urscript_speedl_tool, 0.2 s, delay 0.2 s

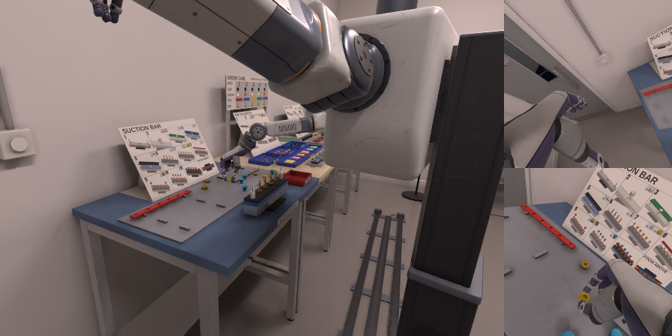R -91 350 1050, -5 97 -23, -98 0 21, 5, tips 15 31 124, 16 59 125, 6 44 65, -9 41 57, -21 41 52. L -185 -120 509, 0 100 0, 98 0 -20, 96, tips 15 12 123, 21 -106 124, 4 -106 125, -13 -107 122, -28 -104 102. Base. Camera 1257, 0 28 96, 100 -1 0

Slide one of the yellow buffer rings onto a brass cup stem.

speedl(in_tool([0.154, -0.143, -0.055, 0.00, 0.00, 0.00]), a=5) # right
rq_move(255) # right
set_thumb([0.000, 0.000, 0.000]) # right
set_index([0.000, 0.000, 0.000]) # right
set_middle([0.000, 0.000, 0.000]) # right
set_ring([0.000, 0.000, 0.000]) # right
set_little([0.000, 0.000, 0.000]) # right
speedl(in_tool([0.000, 0.000, 0.000, 0.00, 0.00, 0.00]), a=5) # left
rq_move(0) # left
set_thumb([0.000, 0.000, 0.000]) # left
set_index([0.000, 0.000, 0.000]) # left
set_middle([0.000, 0.000, 0.000]) # left
set_ring([0.000, 0.000, 0.000]) # left
set_little([0.000, 0.000, 0.000]) # left
set_base([0.000, 0.000, 0.00])
